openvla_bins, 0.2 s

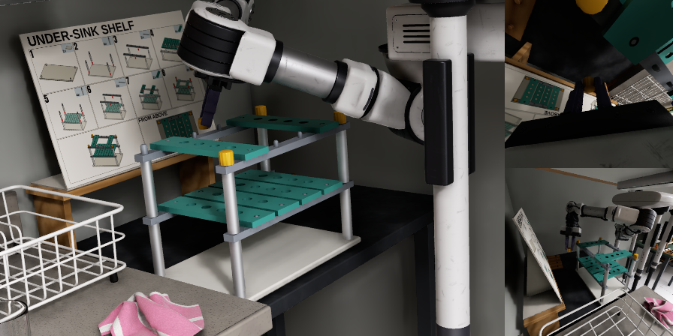R -92 -98 1616, -26 95 20, 17 25 -96, 22. Base. Camera 1406, -9 -96 -25

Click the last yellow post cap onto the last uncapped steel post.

116 128 91 125 106 122 0 128 128 128
